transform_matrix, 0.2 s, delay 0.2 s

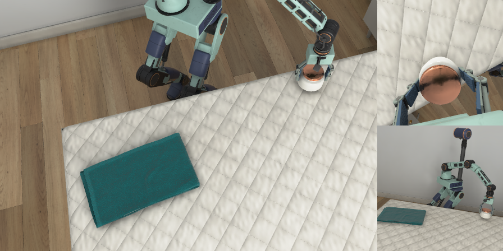R -25 652 680, 0 0 -100, 46 -89 0, 105. Camera 1014 790 2039, -37 -31 -88, -52 85 -8
matrix: 0.886 0.464 0.001 -0.025 0.464 -0.886 -0.004 0.652 -0.001 0.004 -1.000 0.680; gripper: 0.105

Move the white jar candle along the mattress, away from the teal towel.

matrix: 0.880 0.475 -0.001 -0.039 0.475 -0.880 0.005 0.667 0.001 -0.005 -1.000 0.657; gripper: 0.092
